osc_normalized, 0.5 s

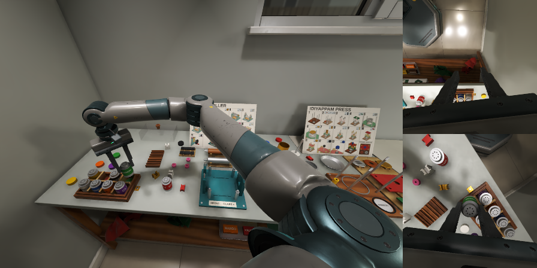R 646 -10 141, -2 0 -100, -9 100 0, 43. L 436 408 269, 23 -13 -97, 50 87 0, 58. Base. Head -36 36. Camera 126 -49 610, 65 -48 -59, -59 -81 0

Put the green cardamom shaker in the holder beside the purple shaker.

[0.070, 0.045, -0.152, 0.000, 0.000, 0.000, 0.49, 0.000, 0.000, 0.000, 0.000, 0.000, 0.000, 0.10, 0.000, 0.000, 0.000, 0.000, 0.000]
